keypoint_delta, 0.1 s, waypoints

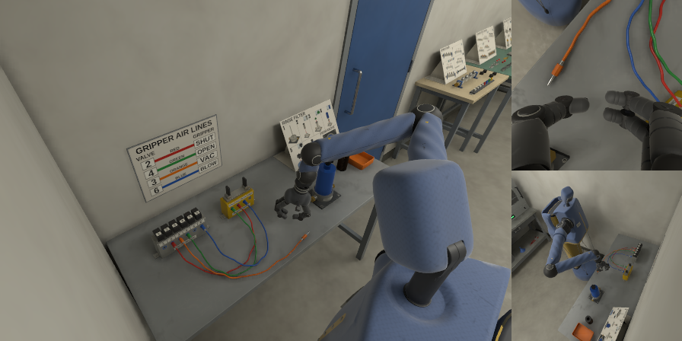R 139 1013 886, -19 98 4, -97 -20 17, 22, tips 0 -23 158, 15 22 160, -15 21 160. Base. Camera 1098, -1 64 77, 100 1 0

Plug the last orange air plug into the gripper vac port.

R552506473524499485540510507t500500501i500501501m500500500 B500500500
